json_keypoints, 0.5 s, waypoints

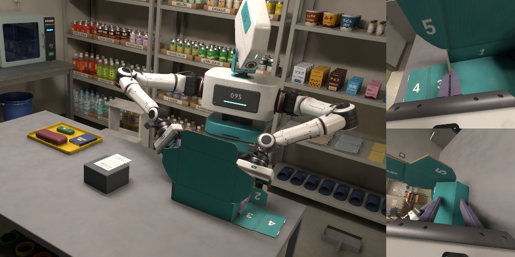R 558 -64 82, 53 67 -51, -9 -56 -82, 61. L 611 154 21, 71 -13 -70, -18 -98 0, 2. Base. Camera 1672 304 718, -89 -28 -37, -34 94 9
{"right": {"points": [494.5, -145.1, 143.7, 561.7, -41.7, 115.1, 554.8, -87.0, 48.8]}, "left": {"points": [526.4, 169.1, 104.6, 609.0, 142.6, 21.0, 613.1, 164.7, 21.0]}, "base": [0.0, 0.0, 0.000]}

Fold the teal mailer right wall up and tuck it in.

{"right": {"points": [493.4, -149.0, 119.5, 560.0, -50.6, 84.9, 554.9, -83.4, 34.6]}, "left": {"points": [526.5, 169.2, 103.8, 609.1, 142.1, 20.2, 613.4, 165.2, 20.3]}, "base": [0.0, 0.1, 0.000]}
